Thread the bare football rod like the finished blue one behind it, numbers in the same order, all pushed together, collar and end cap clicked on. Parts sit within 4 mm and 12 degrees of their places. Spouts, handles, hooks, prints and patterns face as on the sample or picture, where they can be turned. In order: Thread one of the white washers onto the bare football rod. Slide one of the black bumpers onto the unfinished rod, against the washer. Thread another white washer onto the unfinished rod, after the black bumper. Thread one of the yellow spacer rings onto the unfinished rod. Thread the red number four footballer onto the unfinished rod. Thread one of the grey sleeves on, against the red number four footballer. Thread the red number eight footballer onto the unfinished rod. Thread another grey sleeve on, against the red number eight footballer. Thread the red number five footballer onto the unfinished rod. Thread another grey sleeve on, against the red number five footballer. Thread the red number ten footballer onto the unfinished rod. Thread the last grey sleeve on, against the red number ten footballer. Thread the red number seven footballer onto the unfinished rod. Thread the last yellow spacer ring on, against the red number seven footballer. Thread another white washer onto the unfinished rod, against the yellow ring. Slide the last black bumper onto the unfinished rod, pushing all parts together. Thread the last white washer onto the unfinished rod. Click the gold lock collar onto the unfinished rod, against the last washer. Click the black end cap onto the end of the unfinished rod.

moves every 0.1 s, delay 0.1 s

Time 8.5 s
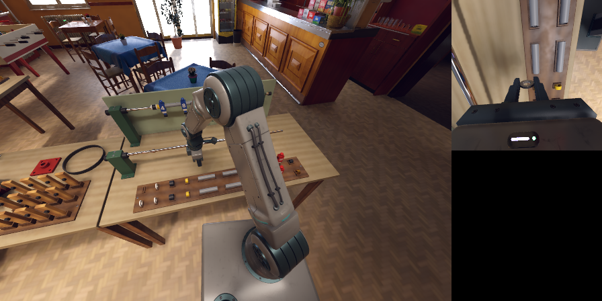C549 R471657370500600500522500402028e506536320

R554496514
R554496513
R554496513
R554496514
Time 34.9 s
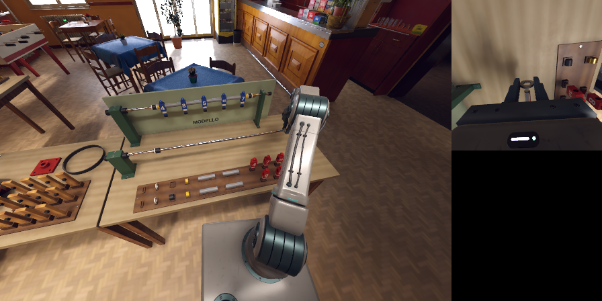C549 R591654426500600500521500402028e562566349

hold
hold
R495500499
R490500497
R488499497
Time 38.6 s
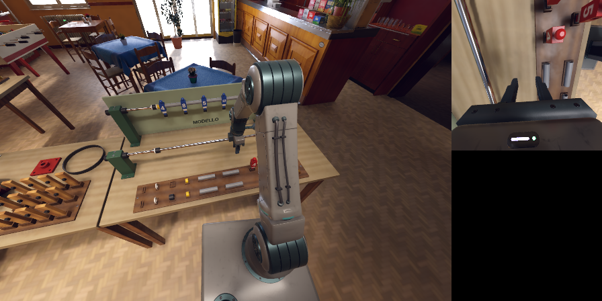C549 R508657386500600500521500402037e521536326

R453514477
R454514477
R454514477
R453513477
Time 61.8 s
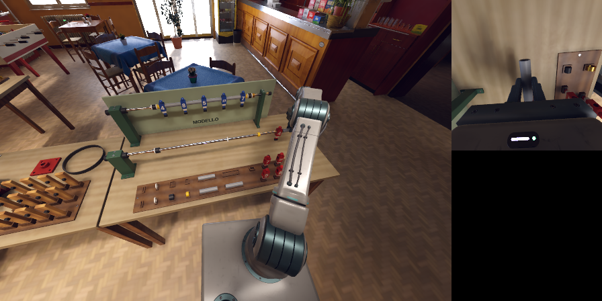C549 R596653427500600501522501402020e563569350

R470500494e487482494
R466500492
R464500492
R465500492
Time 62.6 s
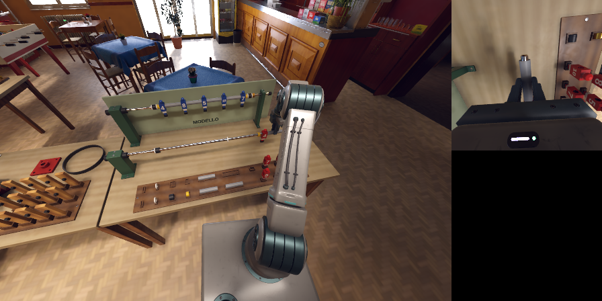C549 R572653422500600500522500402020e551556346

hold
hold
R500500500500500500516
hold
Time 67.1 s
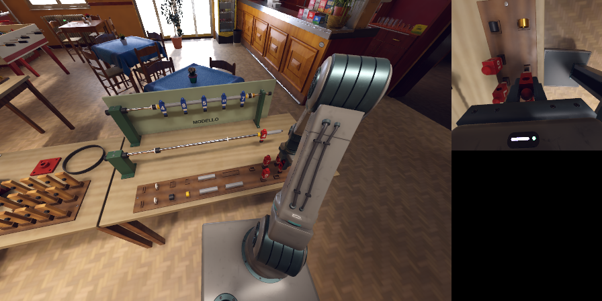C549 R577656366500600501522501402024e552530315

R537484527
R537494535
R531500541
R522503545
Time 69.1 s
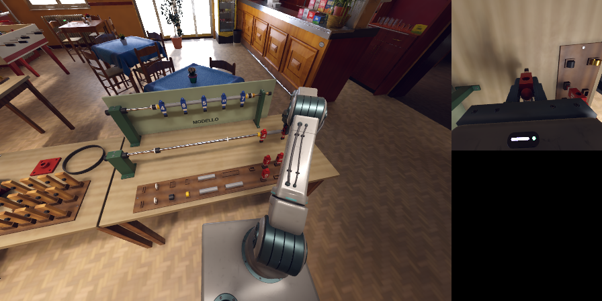C549 R590657426500600500522501402024e560567350

R478500494
R477500495
R478500495
R487500497
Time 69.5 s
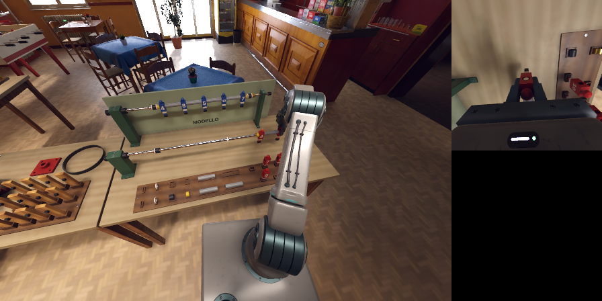C549 R581657424500600501522501402024e556562348

hold
hold
R500500500500500500511
hold
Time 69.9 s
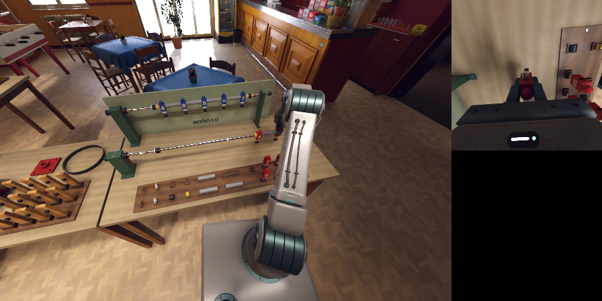C549 R580657424500600500522500402026e555561348

hold
hold
R500498500
R500489500
R498478500
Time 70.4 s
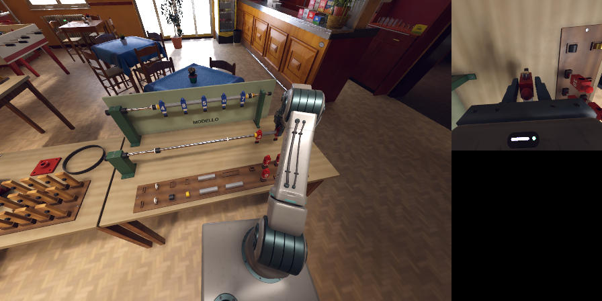C549 R580656423500600500522500402035e555560347

R492465499
R483457496
R472461489
R464472481
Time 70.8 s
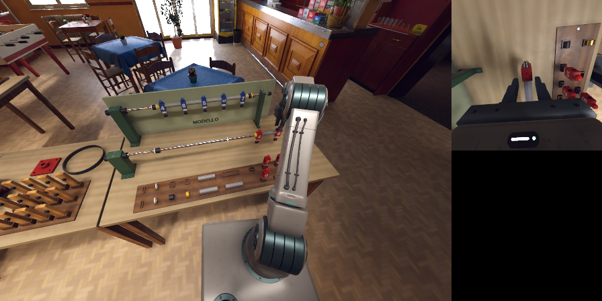C549 R575640422500600501522501402035e550551341

R461489473
R462503466
R465513463
R468518462
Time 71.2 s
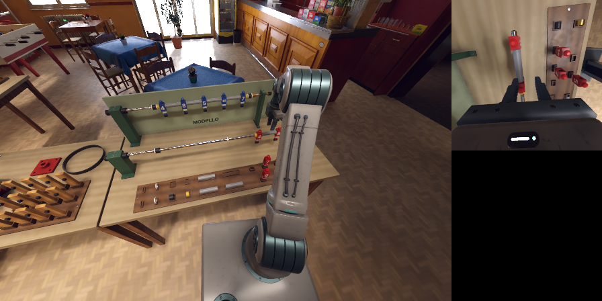C549 R558637410500600501522501402035e542539331

R469522462
R470523462
R471524462
R471525462
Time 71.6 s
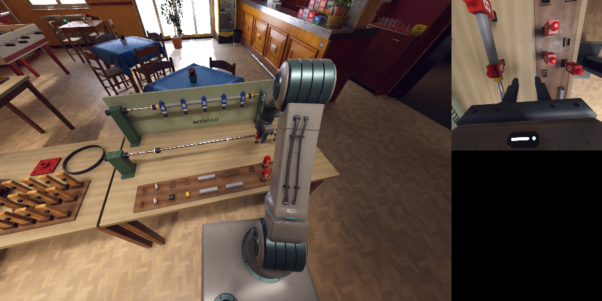C549 R545647393500600501522501402035e536533324

R471525462
R471524463
R471524462
R471524462
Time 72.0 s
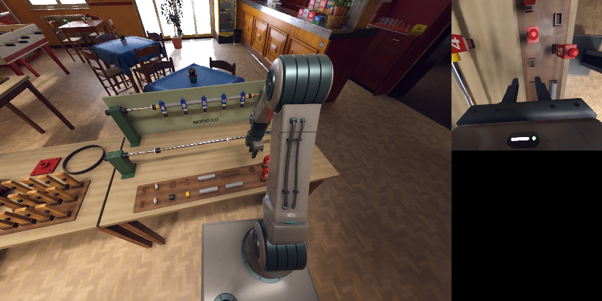C549 R532658377500600501522501402035e530531321

R471524462
R471524463
R472524464
R474522466
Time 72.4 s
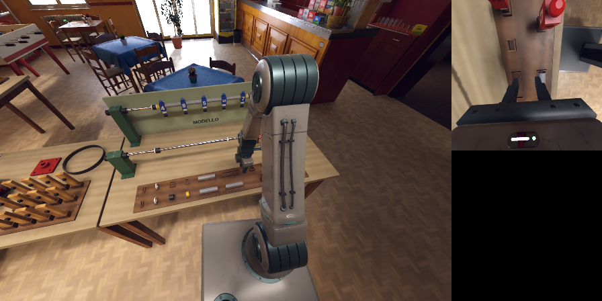C549 R519669360500600500522501402035e523532321

R480517473500500500500
R487511482
R494505491
hold
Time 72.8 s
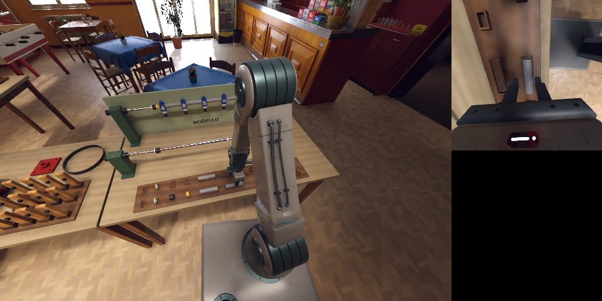C549 R511676350500600501522501402035e517534322

R500500500
hold
R500501500500500500494
R500507500
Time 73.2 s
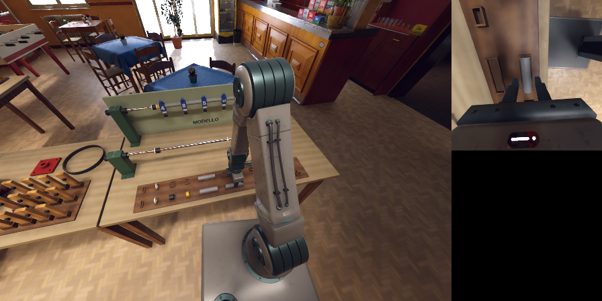C549 R511676350500600501522501402029e517534322

R500514500
R500517501
R500516501
R500511500
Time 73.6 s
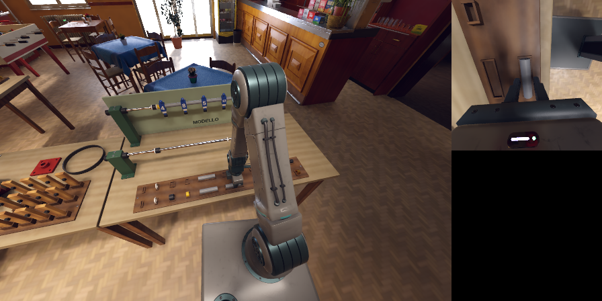C549 R511683350500600500522500402029e516539328

R499506500
R500503500
R500501500
hold
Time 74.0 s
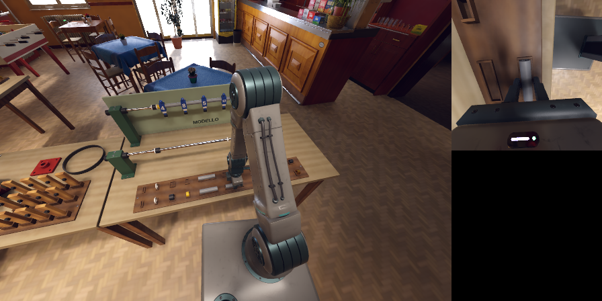C549 R511685350500600501522501402029e516540330

hold
R500500500500500500472
hold
hold
hold
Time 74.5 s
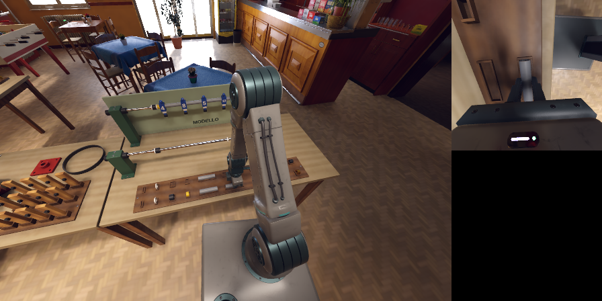C549 R511685350500600501522501402020e516540330

R500494500
R500484500
R506472504
R515462512e521476471
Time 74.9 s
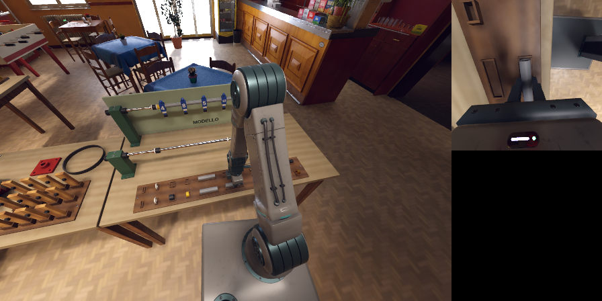C549 R512678350500600501522501402020e517535324

R524460519
R531463523
R534468526
R536471528
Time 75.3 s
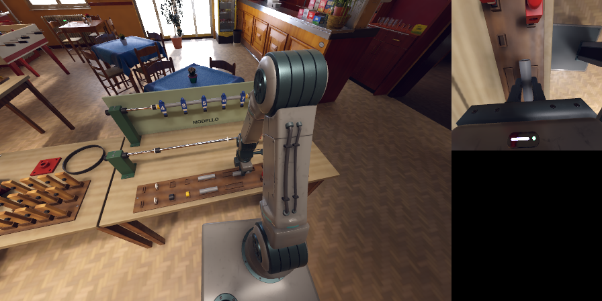C549 R524661360500600501522501402020e528528314

R538475529
R540480529
R542485530
R543489530
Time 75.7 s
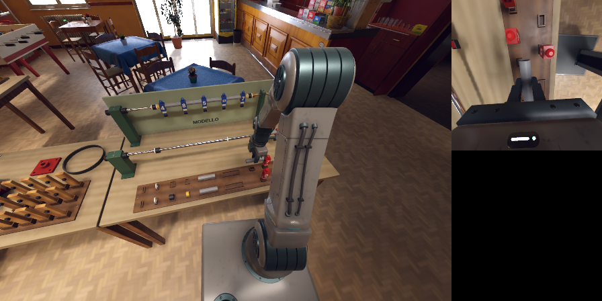C549 R542652373500600500522501402020e536528315

R545494529
R546497528
R546500528
R546501528
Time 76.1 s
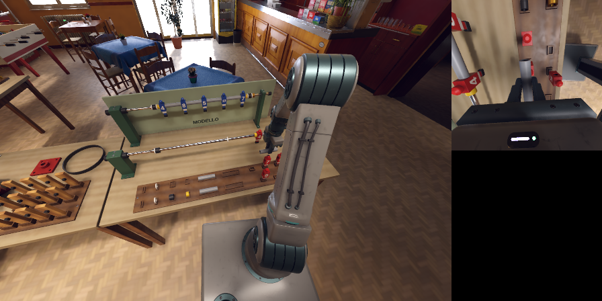C549 R562650385500600500522500402020e544533322

R546502528500500500500
R546503529
R545504530
R544504530e527526520
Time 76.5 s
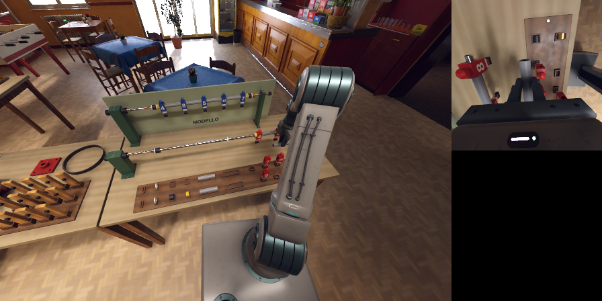C549 R582651398499600500522500402020e554542332

R543504533
R540504537
R531504541
R520503545
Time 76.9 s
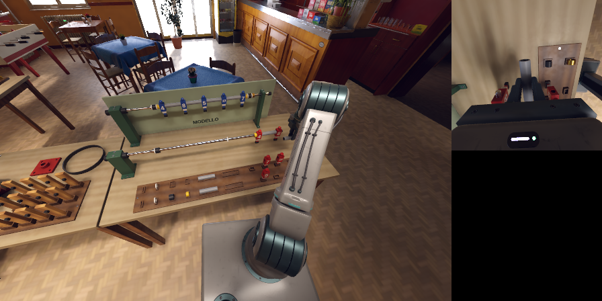C549 R598653414499600500522500402020e564557342

R510502542
R502502532
R498501519
R498500508
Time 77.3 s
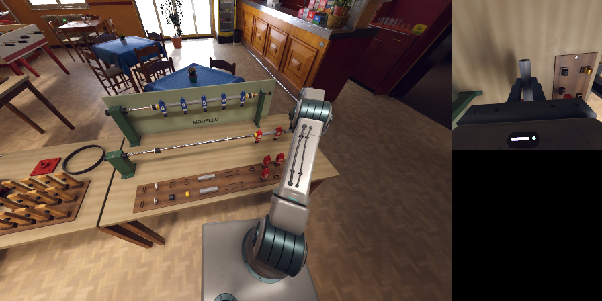C549 R601654428500600500522500402020e566572350

hold
hold
R495499499
R489499497
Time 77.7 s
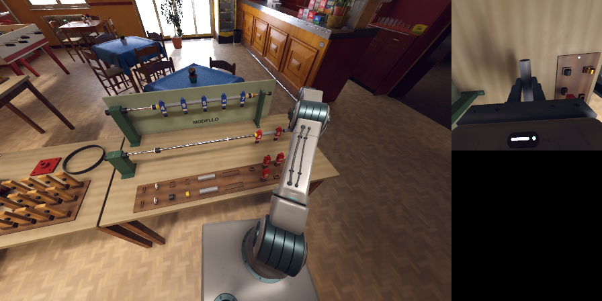C549 R600654428500600500522500402020e565572350

R482499496
R477500495
R470500494
R466500492
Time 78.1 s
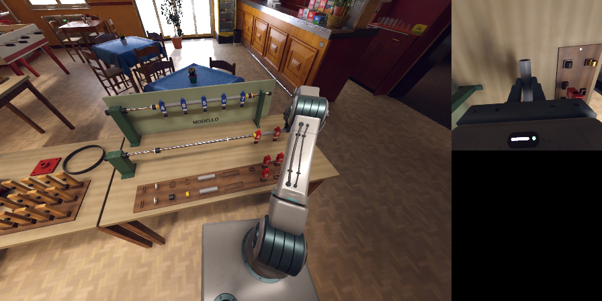C549 R590654426500600500522500402020e560565349

R464500492
R465500492
R469500493
R476500495
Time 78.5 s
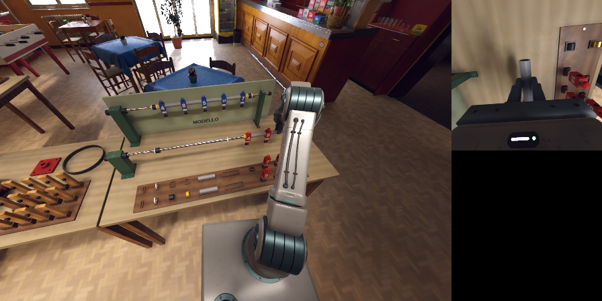C549 R575654423500600501522501402020e552558346

R487500497
hold
R500500500
hold
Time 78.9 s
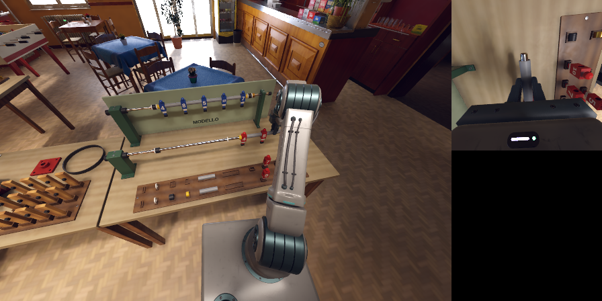C549 R572654422500600500522500402020e550556346

R500500500500500500516
hold
hold
R500500500
R500499500
